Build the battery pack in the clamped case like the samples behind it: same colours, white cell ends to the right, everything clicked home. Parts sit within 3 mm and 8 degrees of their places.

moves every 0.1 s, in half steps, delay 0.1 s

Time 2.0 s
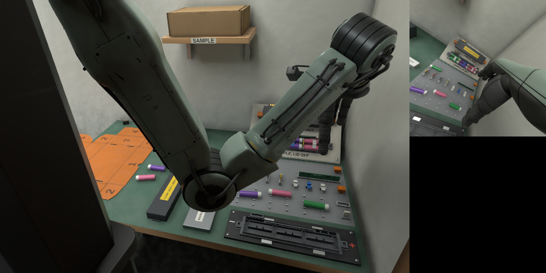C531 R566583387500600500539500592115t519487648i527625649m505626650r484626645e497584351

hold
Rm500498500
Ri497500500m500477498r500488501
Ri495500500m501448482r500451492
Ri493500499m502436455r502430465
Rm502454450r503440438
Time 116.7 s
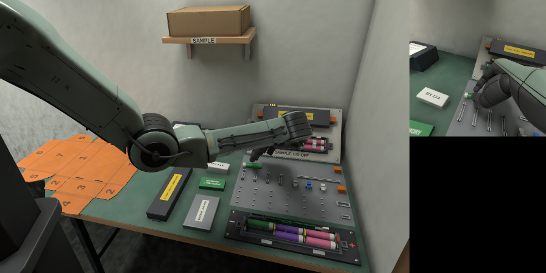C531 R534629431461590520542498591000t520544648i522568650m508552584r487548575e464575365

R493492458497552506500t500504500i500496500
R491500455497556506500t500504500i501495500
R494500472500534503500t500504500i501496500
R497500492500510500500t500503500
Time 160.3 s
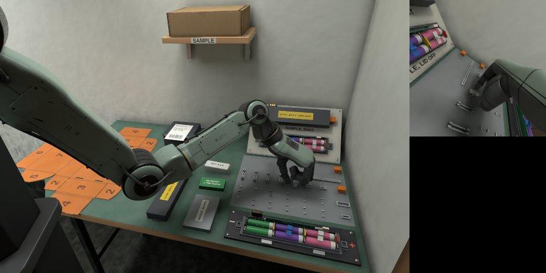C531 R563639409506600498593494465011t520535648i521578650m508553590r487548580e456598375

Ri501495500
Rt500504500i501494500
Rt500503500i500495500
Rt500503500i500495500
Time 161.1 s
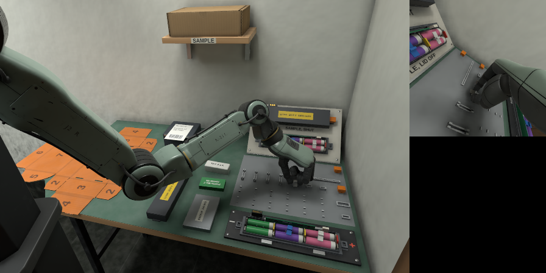C531 R563638409506600498593494465001t520542649i522571650m508553590r487548580e456598375

Rt500505498i501490498m500499496r500500496
Rt500506498
Rm500500496r500500496
R499492501m500500496r500500497
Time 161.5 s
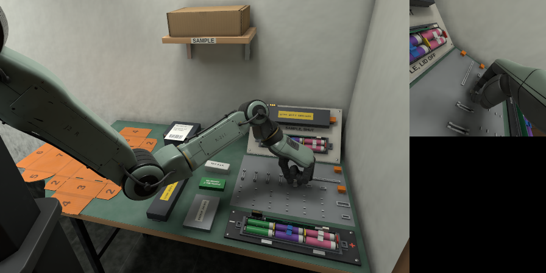C531 R563638409506600498593494465000t520542648i522568650m508552586r487549576e456598375

R499482501m500500496r500500497
R500470500m500500496r500500497
R496460496m500500496r500501497
R483452478
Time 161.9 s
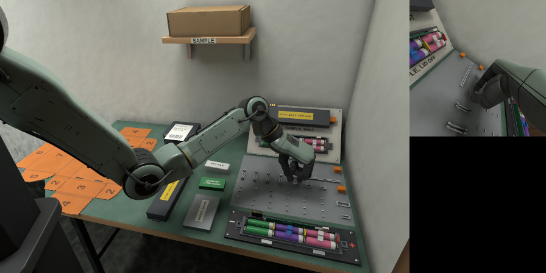C531 R562634409506600498593494465000t519541648i522568650m508552581r487549572e456598375

R465456455t501507498m500500496r500501497
R442474431
R427492411
R420500404m500501498r500501498
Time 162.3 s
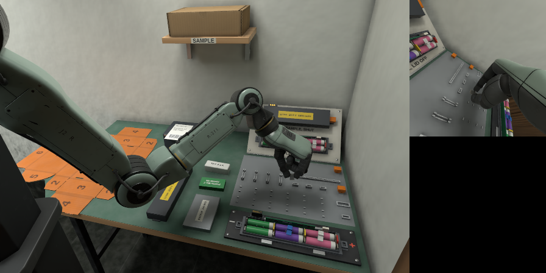C531 R553626398506600498593494465000t519541648i522568650m508553577r487550569e446604367

R420502404
R420502404
R423504407499502501500
R436512422
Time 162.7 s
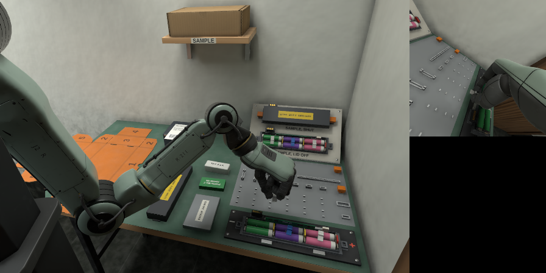C531 R535626376506600499593494465000t519541648i522568650m508554576r487551567e427610356

R455520443
R477524469
R493522490
R499512499
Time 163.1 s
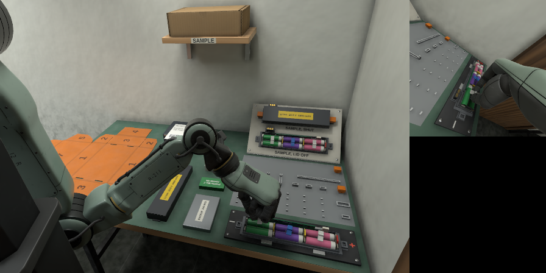C531 R527630366506600499593494464000t519541648i522568650m508554576r487551567e418611352

R500504500
hold
hold
R500500500503500500500
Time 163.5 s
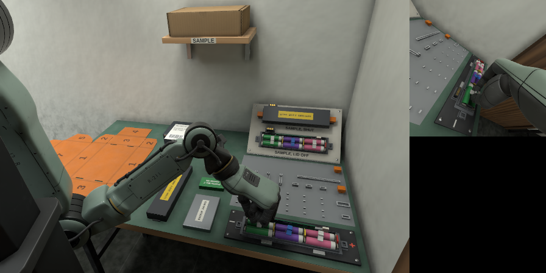C531 R527631366506600498593494464000t519541648i522568650m508554576r487551567e418611352

R501502499507500498500
R501502496511500497500
R500502497514498497500
R500502497511498497500
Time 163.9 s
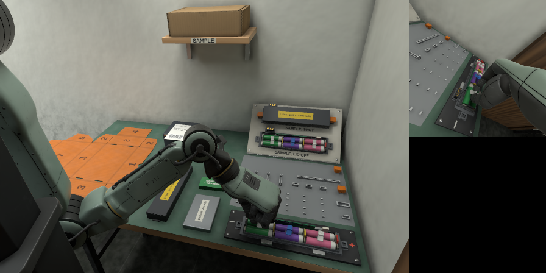C531 R527631366507600506593495464000t519541648i522568650m508554576r487551567e417611352

R500502497507500498500
R499506499t502507498i501494498r500501500
R500510500
hold
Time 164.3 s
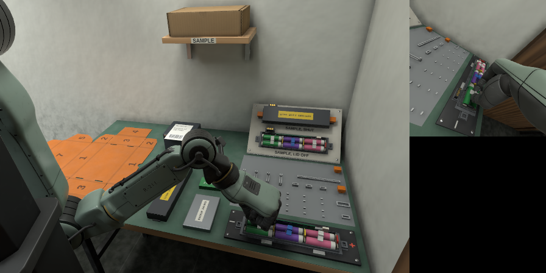C531 R527633366508599509593496464000t520542648i522568650m508554576r487551567e415611351

R500502500
hold
hold
Rt500503499i500497499
Rt499500500i500499500
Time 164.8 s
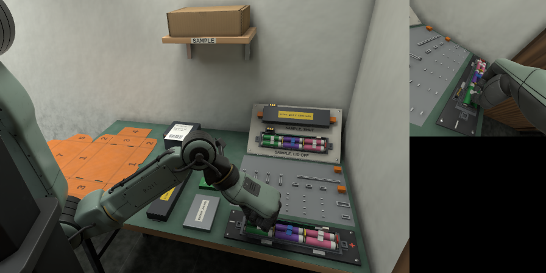C531 R527633366508599509593496464000t520542648i522568650m508554576r487552567e415611351

Rt500499500i500501500
hold
Rt501499500i500501500
Ri500501500
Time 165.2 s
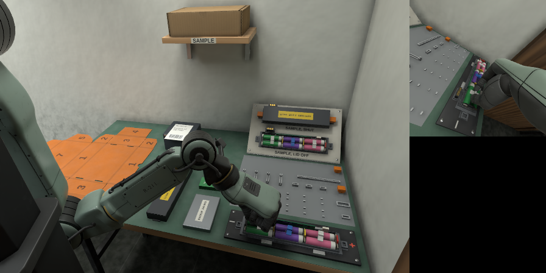C531 R527633366508599509593496464002t520540648i522570650m508554576r487552567e415611351

Rt500496500i499504500
hold
Ri499505500m500499503r500499503
Rt500499500m500500505r500499506
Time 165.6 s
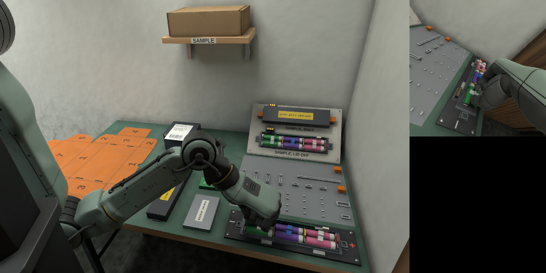C531 R527633366508599509593496464008t520536648i521574650m508553576r487551568e415611351

R500492500t500501500m500497507r500499506
R500476500m500499508r500499507
R499466504500488494500m500500505r500499506
R497468511495464485500m500502504r500498505
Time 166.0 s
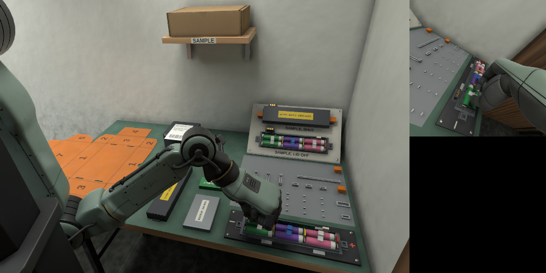C531 R527628366509599509594494468007t520537648i521576650m508552585r487550577e416611351

R495478517494450478500m500500503
R496488518494448475500m499500503
R498498517494448475500m499500503
R498502517495448476500
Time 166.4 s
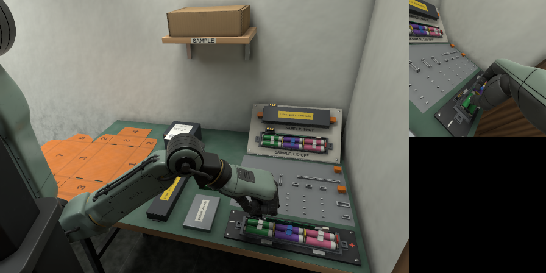C531 R527625370523597510597476507007t520537648i521576650m508552589r487548579e406611350

R497502514494450478500
R497502514494454478500
R497502514495454479500
R499502513495452479500
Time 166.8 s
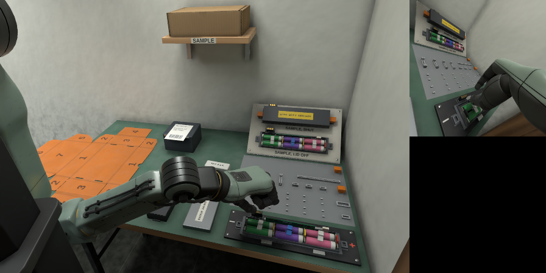C531 R527625374534593516582462543008t520537648i521576650m508552590r487548579e403611351

R500502511497456480500
R500504508498466484500
R500504506498478490500
R500504503498490496500
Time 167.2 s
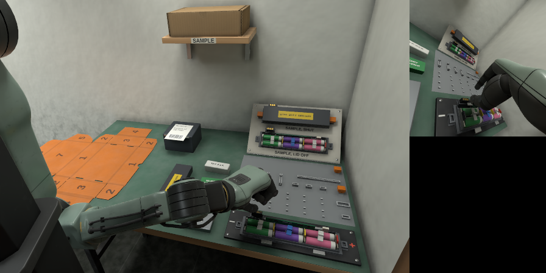C531 R527626376540588524563454563008t520537648i521576650m508552590r487548579e406611351

R499502501
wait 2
Ri500501500
Rt520509500i500513501m500500506r500500503
Rt547528489i502552496m498518542r499500522
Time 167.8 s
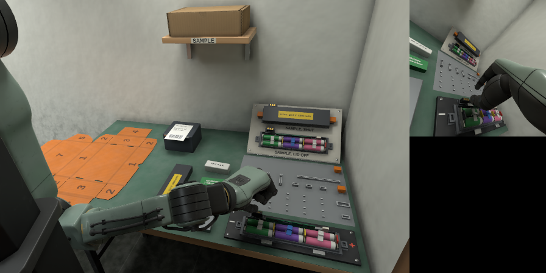C531 R527626376540588524562454564008t521537648i521577650m508552590r487548579e406611351

Rt558549471i506576481m497573560r496535558
Rt539563454i512574467m496623526r492597552
Rt507561449i510541475m500606493r492620513
Rt488541466i508516486r495585482
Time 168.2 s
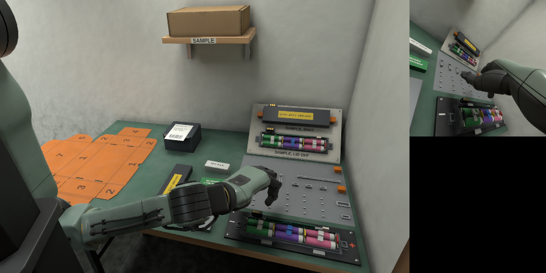C531 R527626376540588524562454564040t586594613i529659628m504648646r481611645e406611351

Rt491516486i503503497m502514489
Rt495499503i497486512m500491507r500503497
Rt495483513i489449530m499443522r501473516
Rt485466516i489412529m500392499r505411514
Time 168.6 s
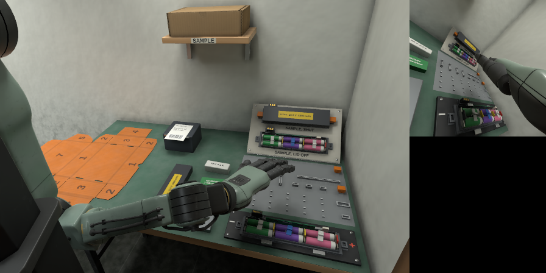C531 R527626376540588524562454564025t574620592i531658629m505670634r478666624e406611351

Rt472452509i495413514m502394460r508388470
Rt462451495i500441499m504437442r507417440
Rt471464492r504469451
Ri501490497r501496482
